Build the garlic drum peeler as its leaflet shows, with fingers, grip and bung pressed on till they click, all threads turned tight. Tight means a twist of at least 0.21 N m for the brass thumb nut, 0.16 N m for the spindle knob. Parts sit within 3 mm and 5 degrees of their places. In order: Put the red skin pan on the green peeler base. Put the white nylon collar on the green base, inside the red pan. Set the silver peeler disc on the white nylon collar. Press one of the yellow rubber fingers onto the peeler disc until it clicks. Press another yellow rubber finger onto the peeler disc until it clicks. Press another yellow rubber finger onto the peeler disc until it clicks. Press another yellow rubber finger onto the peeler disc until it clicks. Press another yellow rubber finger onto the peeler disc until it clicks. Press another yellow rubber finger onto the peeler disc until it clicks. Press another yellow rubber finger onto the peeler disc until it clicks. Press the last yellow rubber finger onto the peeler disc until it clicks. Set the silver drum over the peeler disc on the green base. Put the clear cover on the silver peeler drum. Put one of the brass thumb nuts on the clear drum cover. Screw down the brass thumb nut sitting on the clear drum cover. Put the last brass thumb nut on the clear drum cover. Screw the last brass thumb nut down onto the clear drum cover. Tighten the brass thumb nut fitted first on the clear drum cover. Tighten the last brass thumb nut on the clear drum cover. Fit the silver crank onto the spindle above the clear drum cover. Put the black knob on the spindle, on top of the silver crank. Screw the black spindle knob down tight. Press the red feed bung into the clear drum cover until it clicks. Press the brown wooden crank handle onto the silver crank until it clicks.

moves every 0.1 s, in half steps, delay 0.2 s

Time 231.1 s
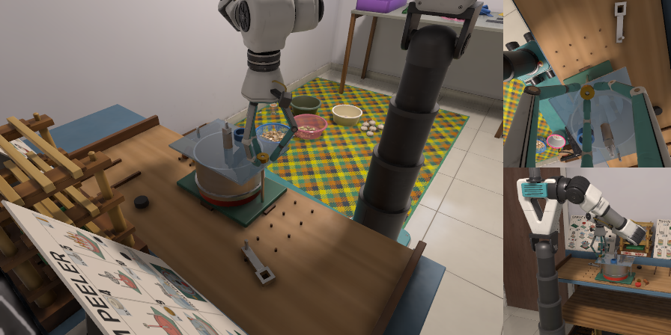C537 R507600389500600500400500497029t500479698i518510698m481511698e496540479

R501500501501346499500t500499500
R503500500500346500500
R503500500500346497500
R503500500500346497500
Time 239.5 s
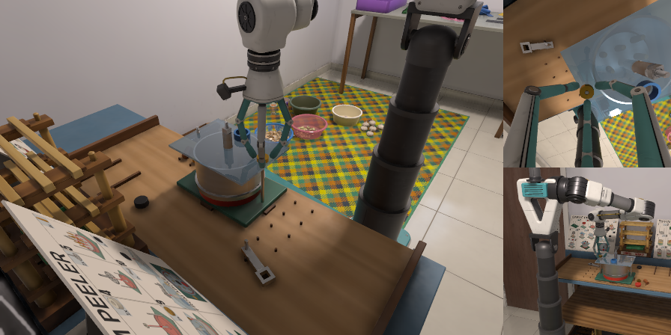C537 R507600389500600500500500600033t500478700i520512700m480512699e479511474

Rt500509496i491494495m509495496
Rt500516493i482488491m518491492
Rt500519493i478485490m522489491
hold
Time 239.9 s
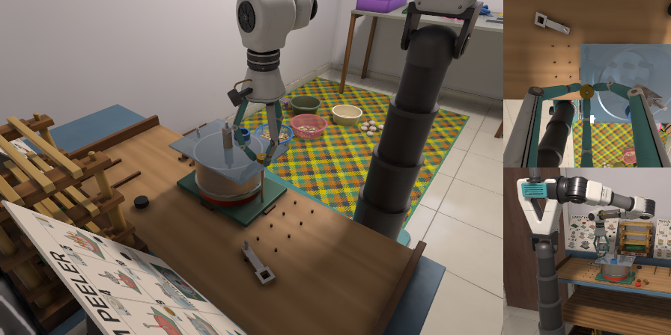C537 R507600389500600500465500594023t500482700i515510699m484508699e478509474

hold
R503500500500550500500
R503500500500600500500m521490491
R503500500500640500500
R503500500500652500500
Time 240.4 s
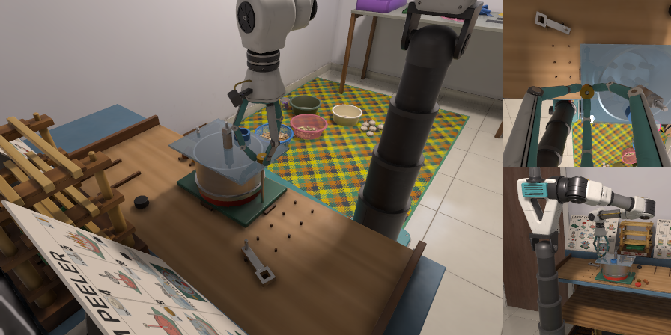C537 R507600389500600500469500595021t500483699i515509699m485509699e478509474

R503500500501656501500e507518510
R503500500501658501500m519488492
R503500500501658501500
R501500501500658500500
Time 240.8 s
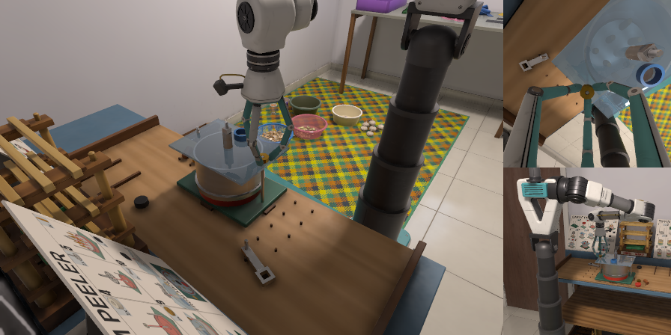C537 R507600389500600500548500588021t500483699i515508699m486509699e480513475

R503500503500658500500
R501500501500658500500
R504500502501658501500e509520510
R503500500501658501500
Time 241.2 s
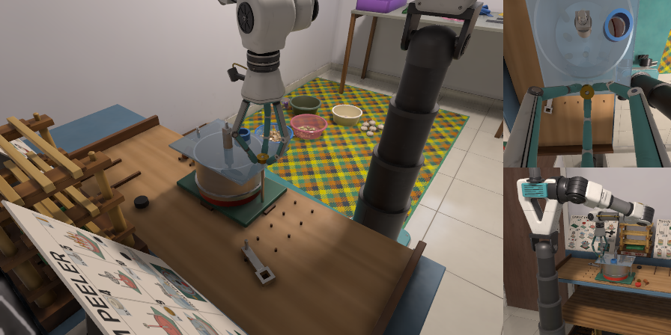C537 R507600389500600500598500518021t500483699i515508699m486509699e482518476

R504500502500658500500
R504500502500658500500
R504500502500658500500
R504500502500658500500m519487491
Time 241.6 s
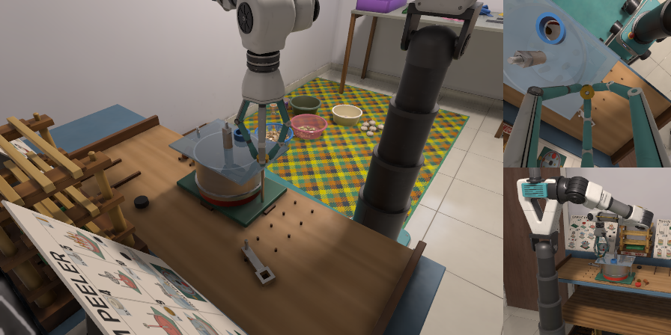C537 R507600389500600500576500435021t500483699i515509699m486509699e484522477

R503500500500658500500
R503500500500658500500e516526509
R503500500500658500500
R503500500501658501500
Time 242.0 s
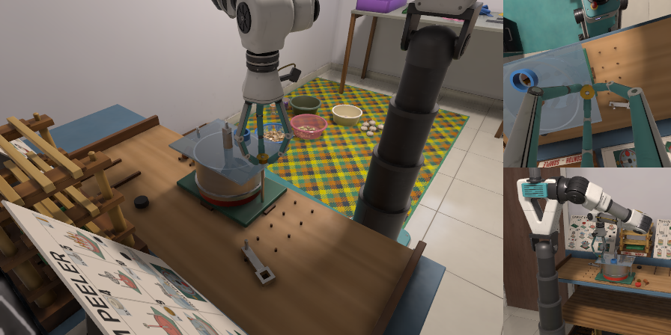C537 R507600389501600500496500400021t500483699i515509699m485509699e487528478

R504500502501658501500
R504500502500658500500
R503500500500658500500
R503500500500658500500
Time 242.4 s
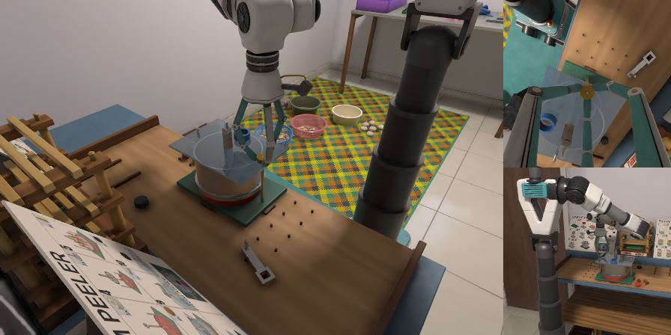C537 R507601389501600500420500440021t500483699i515509699m486509698e491534479

R503500500501658501500e538544501
R503500500501650501500t500513496i483489493m515490494
R503500500501606501500t500504499i494496498m505497498
R503500500500546500500t500499500i500501500m499500500
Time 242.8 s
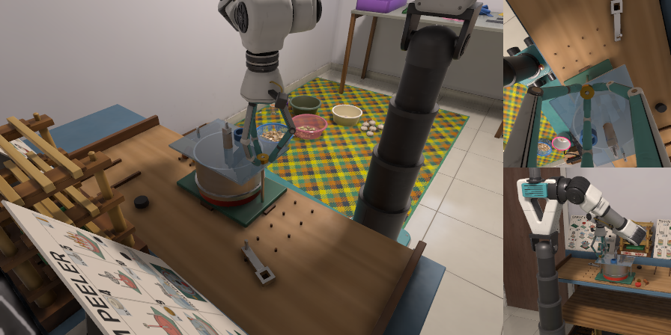C537 R507601389501600500403501525021t500483699i515509699m486509698e498542479

R503500500499468501500i501501500m499500500
R503500500499408501500t500499500i501501500m498501500
R503500500499370501500t500498500i502501500m498501500
R501502501501354501500e452442506
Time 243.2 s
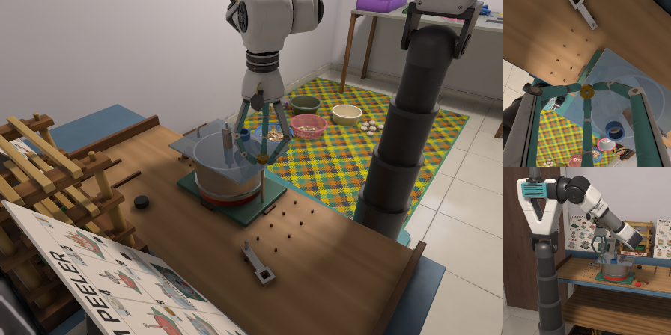C537 R507601389500600500420501560025t500481699i517510699m484510699e501546479

R501502501500350500500t500498500m499501500
R503502500500350500500i502501500m498501500
R503500500501350499500t500498500
R503500500500348500500
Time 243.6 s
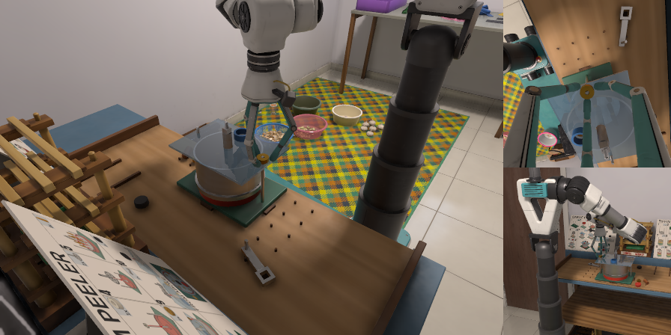C537 R507600389500600500401500487030t500479699i519511699m482511699e494538479

R503500500500348500500m499500500
R503502500500348500500
R504502502500350500500
R503502500500354500500t500502500i498499500m501499500
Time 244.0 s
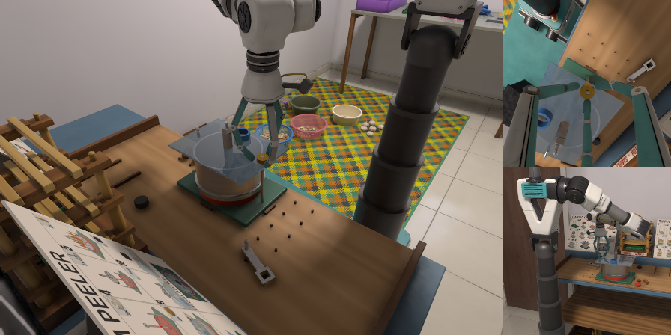C537 R507600389500600500445500417033t500477699i520512699m480511699e490531479

R503500500500384500500t500507500i493496500m506497500
R503500500500422500500t500511500i490494500m509495500
R504500502500460500500t500501500i499499500m501500500
R503502500500482500500t500505498i491494496m509496497
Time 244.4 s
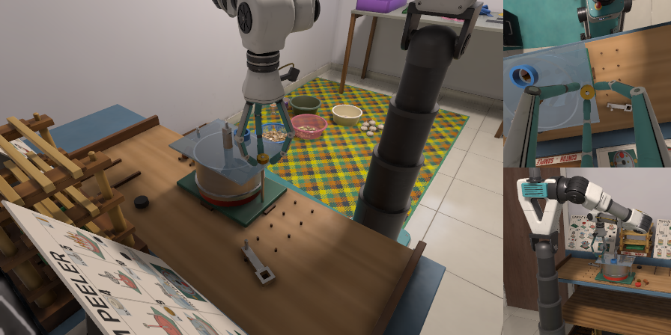C537 R507601389500600500522500402028t500480699i518510699m482510699e486526478

R503502500t500512495i483489492m518491492
Rt500517494i478486490m524487490
Rt500516494m523488491
hold
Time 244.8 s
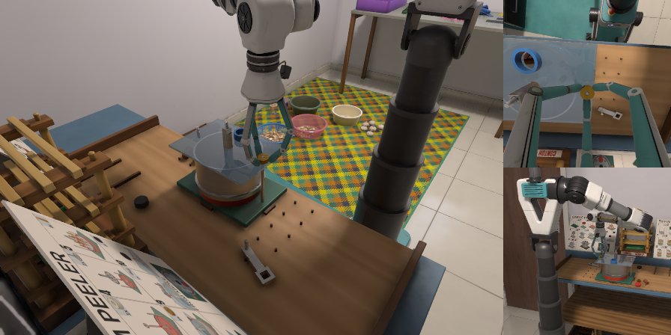C537 R507601389500600500539500408022t500483699i515509699m484509699e486525478

R503500500500528500500
R503500500500574500500e503504506
R503500500500620500500
R503500500500644500500
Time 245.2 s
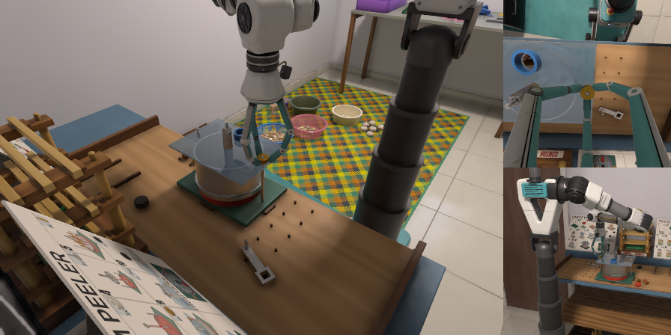C537 R507601389500600500533500406021t500484698i515508699m485509698e486525478

R504500499500654500500t500515495i477489491m521487491
R504500499500656500500
R503500500500658500500
R503500500500658500500
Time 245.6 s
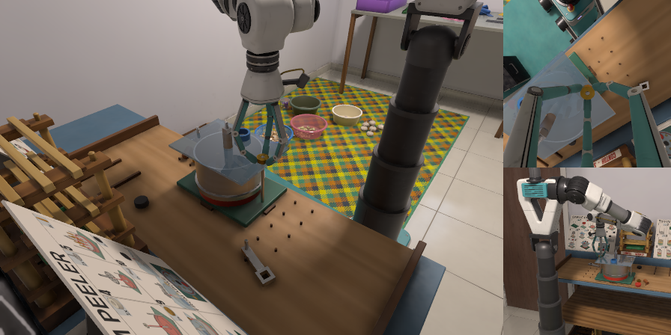C537 R507601389501600500456500410021t500484698i515508699m485509698e488530479

R503500500500658500500e528536504
R503500500501658501500
R503500500501658501500
R503500500500658500500
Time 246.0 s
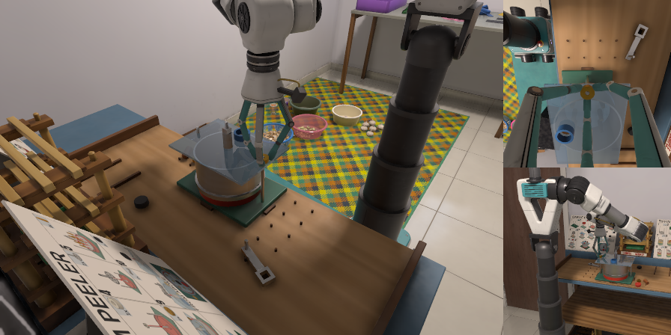C537 R507601389501600499403500478021t500484698i515509699m485509698e493537480

R501500501500632500500t500507498i488494496m511493496
R501500501500584500500t500499500i500500501m501500500e520522501
Ri501501500m499500500
Rt500499500m498501500
